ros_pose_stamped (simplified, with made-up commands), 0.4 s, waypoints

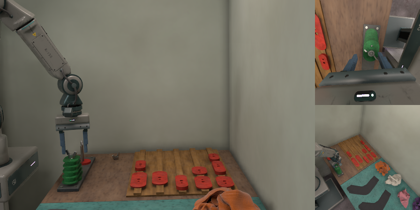R 350 35 116, 1 1 -100, -99 -17 -1, 62. Base. Camera 648 -1321 478, -1 99 -16, 100 0 -3
pose: {position: {x: 0.3501, y: 0.0353, z: 0.1164}, orientation: {x: -0.764, y: 0.645, z: 0.000, w: 0.004}}
gripper: {position: 0.0620}
base: {forward: 0.0000, left: 0.0000, turn_left: 0.000}

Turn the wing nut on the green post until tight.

pose: {position: {x: 0.3903, y: 0.0572, z: 0.1155}, orientation: {x: -0.788, y: 0.616, z: 0.004, w: 0.001}}
base: {forward: -0.0002, left: 0.0000, turn_left: 0.000}
